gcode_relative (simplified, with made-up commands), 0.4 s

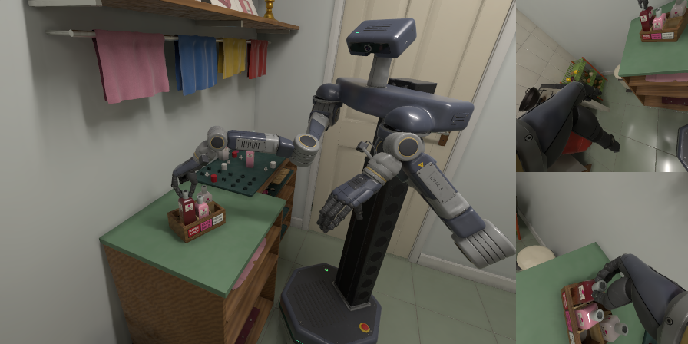R 690 -58 187, 3 1 -100, 96 -27 2, 14, tips 17 30 124, 24 60 126, 6 59 125, -10 43 56, -22 42 51. L 293 294 264, 0 0 -100, -100 0 0, 96, tips 15 12 123, 21 -106 124, 4 -106 125, -13 -107 122, -28 -104 102. Base. Camera 677 765 678, -26 -85 -45, -96 28 4

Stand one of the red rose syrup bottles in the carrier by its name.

T1 G91 G1 X0.5 Y1.5 Z-36.6 A0.0 B0.0 C0.0 S0.0
